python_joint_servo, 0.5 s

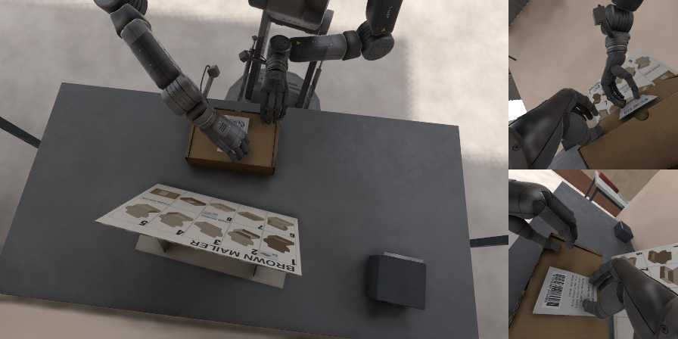R joints 66 26 -77 83 87 -55 -33, 478 -2 869, 0 1 -100, 14 99 1, 32, tips 15 23 124, 21 71 125, 5 71 125, -13 71 121, -28 73 109. L joints -2 15 -59 109 -88 -73 86, 377 60 877, 83 18 -53, -52 -11 -85, 19, tips 15 -31 124, 21 -65 125, 4 -65 126, -12 -65 122, -28 -68 109. Torso joints 326. Base. Camera 765 153 1655, -29 -9 -95, -33 94 1
right.servo_j([1.145, 0.448, -1.350, 1.454, 1.512, -0.965, -0.577])
right.gripper.move(0.032)
right.move_thumb(0.015, 0.023, 0.124)
right.move_index(0.021, 0.071, 0.125)
right.move_middle(0.005, 0.071, 0.125)
right.move_ring(-0.013, 0.071, 0.121)
right.move_little(-0.028, 0.073, 0.109)
left.servo_j([-0.029, 0.260, -1.036, 1.909, -1.543, -1.273, 1.504])
left.gripper.move(0.019)
left.move_thumb(0.015, -0.031, 0.124)
left.move_index(0.021, -0.065, 0.125)
left.move_middle(0.004, -0.065, 0.126)
left.move_ring(-0.012, -0.065, 0.122)
left.move_little(-0.028, -0.068, 0.109)
torso.move(0.326)
base.move(0.000, 0.000, 0.000)

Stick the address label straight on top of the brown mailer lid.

right.servo_j([1.133, 0.473, -1.356, 1.509, 1.487, -0.965, -0.549])
right.gripper.move(0.040)
right.move_thumb(0.016, 0.020, 0.124)
right.move_index(0.021, 0.073, 0.125)
right.move_middle(0.004, 0.077, 0.126)
right.move_ring(-0.013, 0.073, 0.121)
right.move_little(-0.028, 0.074, 0.109)
left.servo_j([-0.028, 0.260, -1.037, 1.902, -1.546, -1.274, 1.510])
left.gripper.move(0.027)
left.move_thumb(0.015, -0.023, 0.125)
